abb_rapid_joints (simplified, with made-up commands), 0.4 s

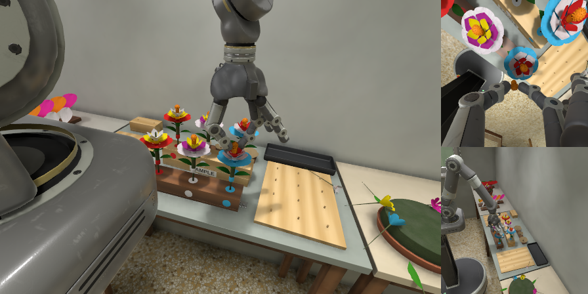R joints 16 12 -4 136 -11 32 28, 413 -138 225, 5 -6 -100, 60 -80 8, 14, tips 0 -20 176, 30 114 166, 0 17 178, -30 114 166. Torso joints 841. Base. Camera -23 -204 451, 85 19 -49, 27 -96 8
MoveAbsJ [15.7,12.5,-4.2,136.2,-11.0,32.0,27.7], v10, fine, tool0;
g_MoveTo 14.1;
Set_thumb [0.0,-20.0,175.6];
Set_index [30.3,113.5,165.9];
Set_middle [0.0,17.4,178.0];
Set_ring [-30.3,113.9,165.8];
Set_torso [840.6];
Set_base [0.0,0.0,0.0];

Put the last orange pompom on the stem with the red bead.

MoveAbsJ [3.5,9.9,-0.9,137.7,-13.6,34.5,43.7], v300, fine, tool0;
g_MoveTo 0.0;
Set_thumb [0.0,-18.1,174.9];
Set_index [30.3,113.2,166.1];
Set_middle [0.0,14.4,177.1];
Set_ring [-30.3,114.2,165.7];
